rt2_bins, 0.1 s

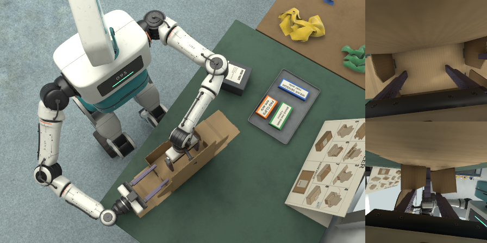R 485 -108 890, -3 100 -4, -100 -3 8, 64. L 483 19 816, 7 0 -100, 1 -100 0, 128. Base. Camera 773 -208 2346, -26 20 -94, 64 77 -1

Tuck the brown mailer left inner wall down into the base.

0 129 130 127 129 123 128 141 128 128 128 128 128 128 0 128 128 128
